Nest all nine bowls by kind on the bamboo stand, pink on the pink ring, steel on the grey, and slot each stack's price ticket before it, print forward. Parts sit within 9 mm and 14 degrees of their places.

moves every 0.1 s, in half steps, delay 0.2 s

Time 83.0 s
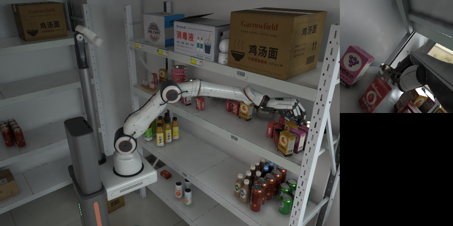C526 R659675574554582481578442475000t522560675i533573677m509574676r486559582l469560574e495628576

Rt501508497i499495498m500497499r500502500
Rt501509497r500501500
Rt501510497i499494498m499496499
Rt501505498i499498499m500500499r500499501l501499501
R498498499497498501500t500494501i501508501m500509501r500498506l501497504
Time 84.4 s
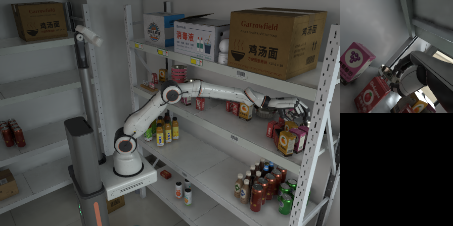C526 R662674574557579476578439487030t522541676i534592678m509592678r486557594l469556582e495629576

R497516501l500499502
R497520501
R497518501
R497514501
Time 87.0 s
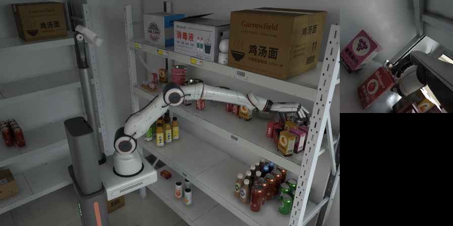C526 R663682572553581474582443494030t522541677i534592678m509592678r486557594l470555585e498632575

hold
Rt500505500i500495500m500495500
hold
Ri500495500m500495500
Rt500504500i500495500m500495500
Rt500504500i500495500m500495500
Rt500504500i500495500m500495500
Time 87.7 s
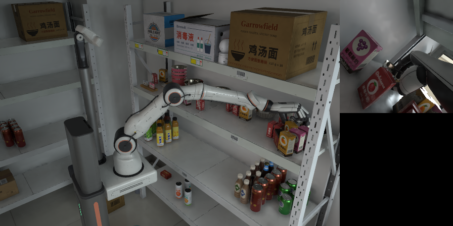C526 R663682572553581474582443494020t522545677i534587678m509586678r486557594l470555585e498632575

Rt499504500i500495500m500494500
Rt499504500i500495500m500495500
Rt500504500i500495500m500494500
Rt500505500i500494500m500495500
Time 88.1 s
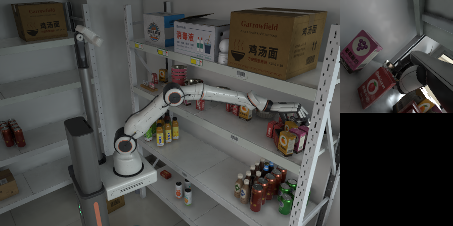C526 R663682572553581474582443494008t521550677i534580678m509579678r486557594l470555585e498632575

Rt500503499i499498499m500499499
Rt501509497i498496498m500497497r500500497l500501498
Rt502515495i498495497m499494496r500500496l501500496
Rt502516494i499493497m499493496r500500496l501501496
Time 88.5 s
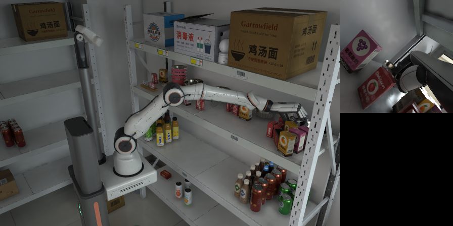C526 R663682572553581474582443494003t521552677i534577678m509576678r486557594l470555584e498632575

R497496501500500500500t502515495m499492496r500500496l501501496
R496494499r500500496l501501496
Rr500500496
Rr500501496l500501497
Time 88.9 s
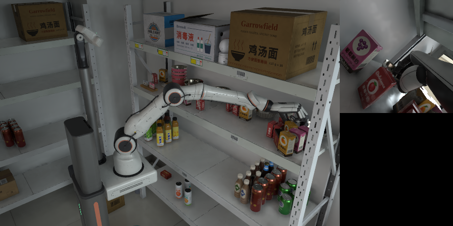C526 R663682572553581474583444494001t521554676i534576677m509576678r486557588l470557579e498632575

R494496501r500501496l500501497
hold
R494496501t501515495r499501497l500501497
R494496501
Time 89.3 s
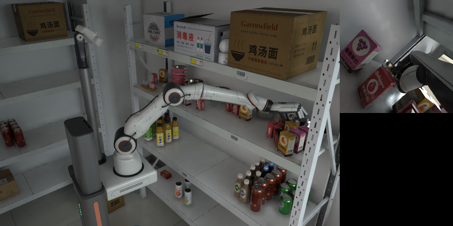C526 R663682572553581474583444494001t521554676i534576677m509576678r487558583l470558575e498631575

Rr499502498
R496496499
Rt501512496i499495498m500493497r500502498l500501499
Rt501510497i499496499m500494498r500502498
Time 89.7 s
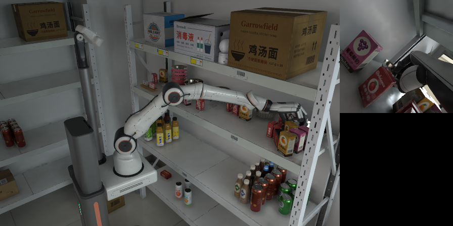C526 R662682572553581474583444494001t521554676i534576677m509576678r486559581l469559573e497631575

hold
hold
R497492501m499494497
R497486501
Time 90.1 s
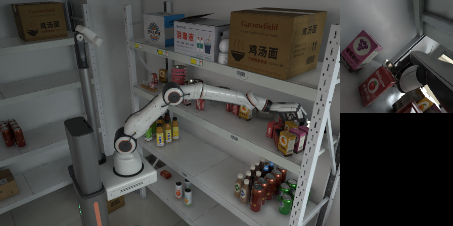C526 R662682572553581474583444494001t521554676i534576678m509576678r486561579l469560572e497631575

R496478499
R496472499
R496470499499500497500m500493497
R497474501t501513496i499495498m500493496
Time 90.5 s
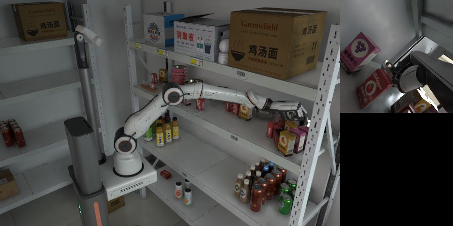C526 R662678572553581474582444494001t521554676i534576678m509576678r486561579l469560572e497630575

R497482501499500497500t501514496i499494498m499492496
R497488501t501515495
R497492501
hold
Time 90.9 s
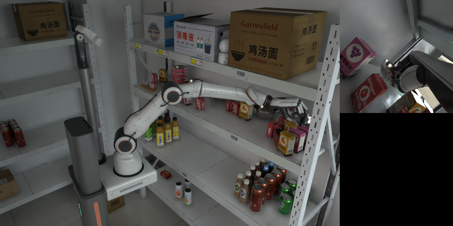C526 R662674572554580474582443494001t521554676i534576678m509576678r486561579l469560572e496630575

hold
hold
hold
hold
R488480504500500493500
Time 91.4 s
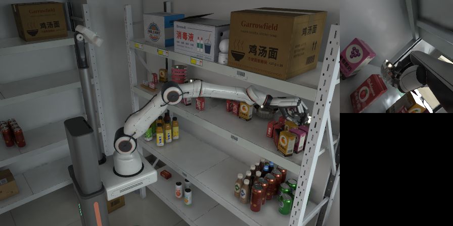C526 R662674572554580474582443494001t521554676i534576678m509576678r486561579l469560572e496630575

R476466508499500487500
R462456518497498483500
R452460526497500483500
R440460539495502482500
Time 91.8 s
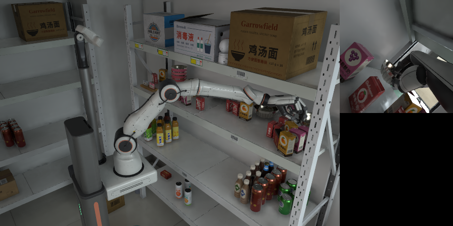C526 R658668574560575473577436495001t521554676i534576678m509576678r486561579l469560572e491625575

R430460552495502482500
R423464562496500485500
R420472567495498489500
R419480568497496493500
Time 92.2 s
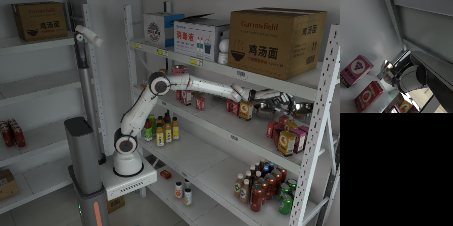C526 R645659585570565471568426497001t521554676i534576678m509576678r486561579l469560572e477616577

R420484569499494497500
R422484571501492498500
R422484571500492500500
R422486573499490502500
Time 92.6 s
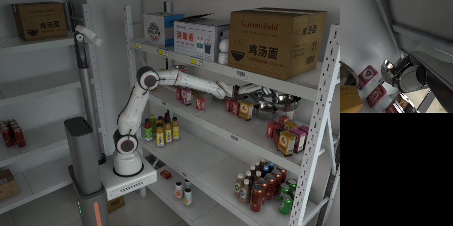C526 R628655600575561474564423501001t521554676i534576678m509576678r486561579l469560572e464610579

R425486573501490503500
R425488573502488504500
R424488574502488504500
R427490574501488503500
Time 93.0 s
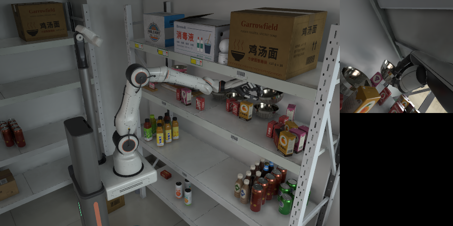C526 R612652617576561481563423506001t521554676i534576678m509576678r486561579l469560572e453606577

R429492575501486503500
R429494575502486504500
R427494577502486504500
R429498578501486506500
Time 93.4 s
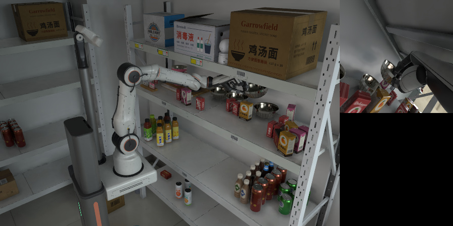C526 R597650634577562489563423511001t521554676i534576678m509576678r486561579l469560572e444605575

R432500577501486506500
R434500578499486504500
R432500580501484503500
R432502580502484504500
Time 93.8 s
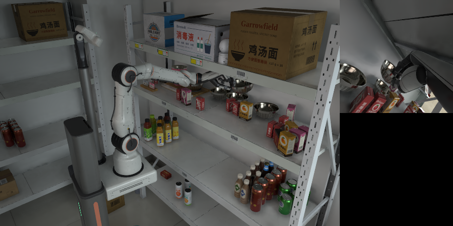C526 R581650652577564496564425518001t521554676i534576678m509576678r486561579l469560572e440604574

R434502581501486506500
R436500582499486504500
R437500583499484504500
R439502582499484504500
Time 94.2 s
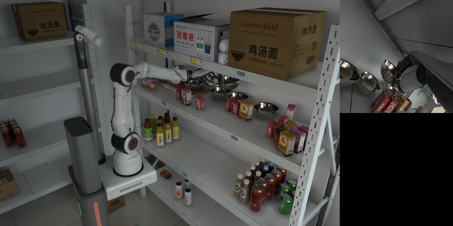C526 R567651670575566505563426524001t521554676i534576678m509576678r486561579l469560572e439604574

R437504583499486504500
R438502586499486504500
R442502584499486504500
R443502582499486502500
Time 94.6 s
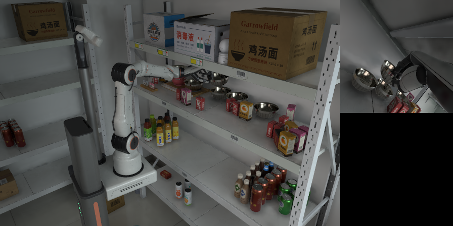C526 R553652690572568512562428531001t521554676i534576678m509576678r486561579l469560572e440605578

R442502584499484502500
R441504586499484504500
R445506583499486504500
R445508586498486503500
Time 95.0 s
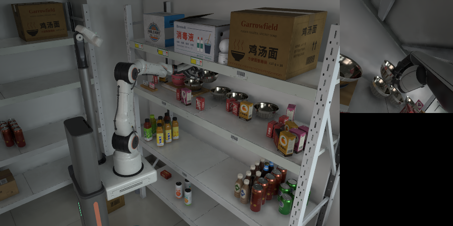C526 R541653709569570517561430539001t521554676i534576678m509576678r486561579l469560572e441606586

R447510587497486505500
R451516581497488505500
R457520572497490505500
R470528557497492508500
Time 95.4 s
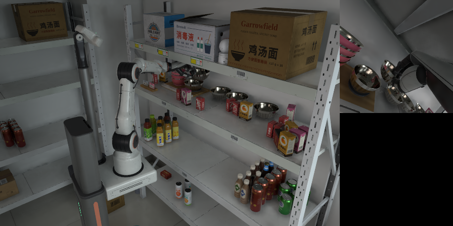C526 R529656728565573521559434546001t521554676i534576678m509576678r486561579l469560572e442609597

R479534539498494506500
R491534518498496503500
R494526508
R499512502
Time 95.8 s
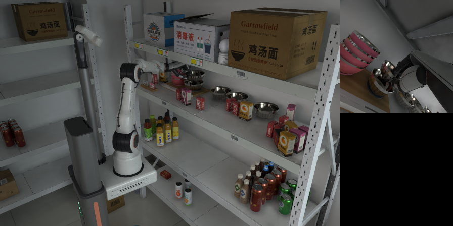C526 R524664738561577520560438551001t521554676i534576678m509576678r486561579l469560572e443612604

R499504497502498501500
hold
hold
hold
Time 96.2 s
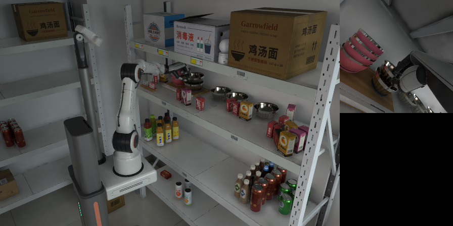C526 R524666739560577521560439551001t521554676i534576678m509576678r486561579l469560572e443612605

hold
hold
hold
R500496493
hold
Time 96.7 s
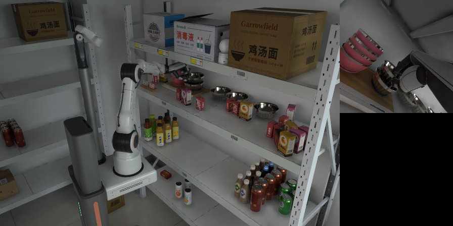C526 R524666739560577521560439551001t521554676i534576678m509576678r486561579l469560572e443612605

hold
hold
R498500496502500497500
R497504498502502494500
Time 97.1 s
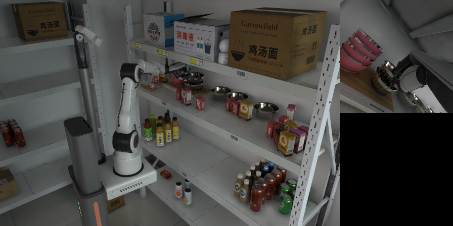C526 R524666738560577521560439551001t521554676i534576678m509576678r486561579l469560572e443612605

R497510498502502494500i498494497m500491495
R497512498502500497500
R498510496
R498506496
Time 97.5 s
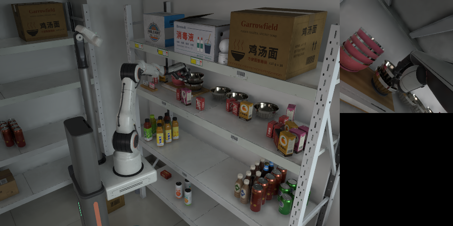C526 R524668738563575522559436550001t521554676i533576677m510576678r486561579l469560572e443613605

R498504496
R499502497
hold
hold
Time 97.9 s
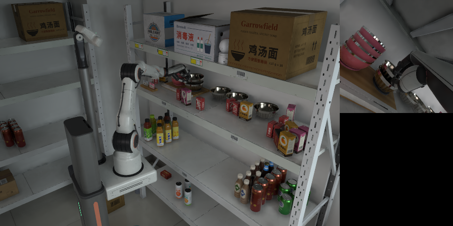C526 R523670738563575522559436550000t521555676i533576677m510576678r486561579l469560572e443613606

hold
Rt500510497i499495499m499493497
Rt500503499i500498500m500498499
Rt500499500i500501500m500501500
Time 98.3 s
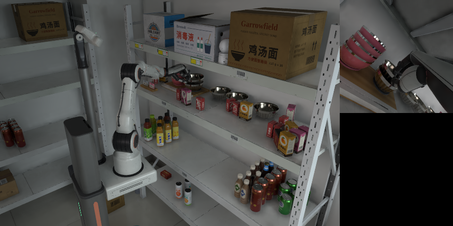C526 R524670738563575522559436550001t521554676i533577678m510576678r486561579l469560572e443613606

Rt500499500m500501500
Rt500498500i500502499m500501499
Rt500497500i500502499m500502499
Rt500493500i500506500m500507499r500499502l500499502
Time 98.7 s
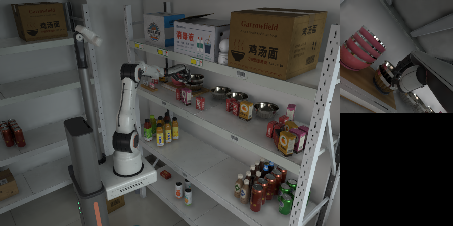C526 R524670738563575522559436550003t521554676i533578678m510579678r486561579l469560572e443613606

Rt500485501i501513501m500515500
Rt500479501i500513501m499514500r500497509l501497507
Rt501479501r500498506l502496506
Rt501483501m499502500l501498507
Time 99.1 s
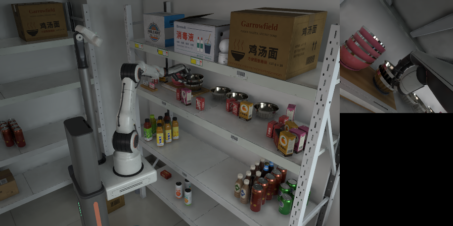C526 R523669738563574522558436550025t520545675i534590678m510592677r486559583l469558575e443613606

Rt502487501i500501500r500500503l501499505
Rt501495501l500501504
Rt500507501r500500503l500500503
Rt500511500r500500503
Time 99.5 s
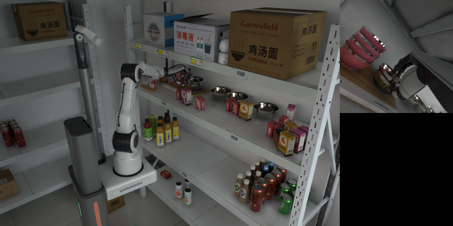C526 R523670738563575522558436550045t522527676i534594678m509594677r486558589l470555583e443613606

Rr500500503
R498494496t500505500
R499478494r500499502l501500500
R498460492
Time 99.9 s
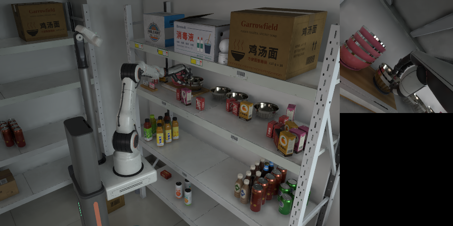C526 R523670738563575522558436550035t522538677i534594678m509594677r486558593l469556584e443613606

R503446488503498499500
R511442481507494497500
R525450466511488495500
R537464452513484494500
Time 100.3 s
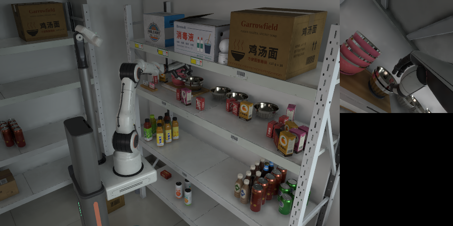C526 R524660737563573525557434549034t522539677i534594678m509594677r486557594l470556585e442611601

R545482446514482497500
R548496443513482499500
R549504444512482501500
R548506446509484501500
